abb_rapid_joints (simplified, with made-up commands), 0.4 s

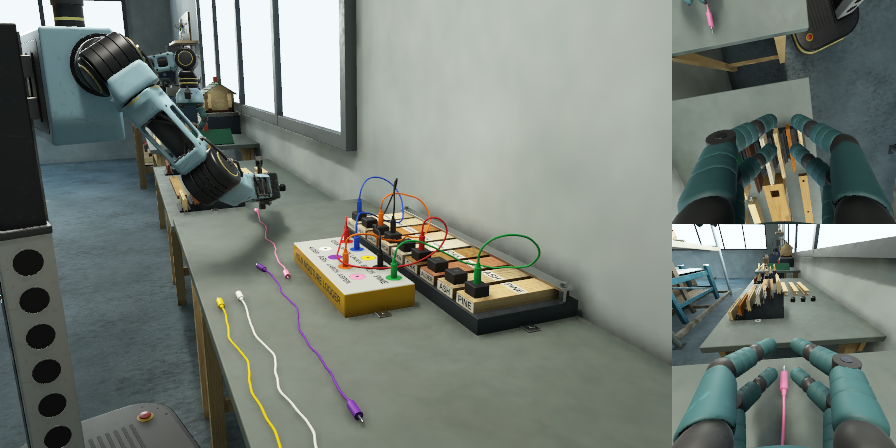R joints 31 20 -58 74 116 -26 4, 518 87 67, 33 91 -26, 94 -34 0, 14, tips 19 -15 131, 19 15 131, -19 15 131, -19 -15 131. L joints 70 74 -64 103 91 -98 3, 444 365 227, -4 -8 -100, -91 42 0, 14, tips 19 15 131, 19 -15 131, -19 -15 131, -19 15 131. Torso joints 740. Base. Camera -216 -1377 419, 55 79 -27, 82 -57 -2
T_ROB_R: MoveAbsJ [31.1,19.6,-58.4,74.0,116.4,-25.7,4.4], v10, fine, tool0;
T_ROB_R: g_MoveTo 13.9;
T_ROB_R: Set_thumb [18.6,-15.3,130.9];
T_ROB_R: Set_index [18.6,14.8,131.2];
T_ROB_R: Set_middle [-18.6,14.8,130.7];
T_ROB_R: Set_ring [-18.6,-15.2,131.4];
T_ROB_L: MoveAbsJ [70.4,74.2,-63.8,102.7,91.3,-98.0,2.8], v10, fine, tool0;
T_ROB_L: g_MoveTo 13.6;
T_ROB_L: Set_thumb [18.6,14.9,131.5];
T_ROB_L: Set_index [18.6,-14.9,131.1];
T_ROB_L: Set_middle [-18.6,-15.4,130.9];
T_ROB_L: Set_ring [-18.6,14.9,131.1];
Set_torso [739.5];
Set_base [0.0,0.0,0.0];

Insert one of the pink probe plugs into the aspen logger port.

T_ROB_R: MoveAbsJ [30.1,18.6,-57.5,72.5,116.7,-26.0,2.7], v20, fine, tool0;
T_ROB_R: g_MoveTo 14.1;
T_ROB_R: Set_thumb [18.6,-14.9,131.6];
T_ROB_R: Set_index [18.6,15.0,131.3];
T_ROB_L: g_MoveTo 13.5;
T_ROB_L: Set_thumb [18.6,15.0,131.5];
T_ROB_L: Set_index [18.6,-15.4,131.3];
T_ROB_L: Set_middle [-18.6,-15.3,131.0];
T_ROB_L: Set_ring [-18.6,15.4,131.0];
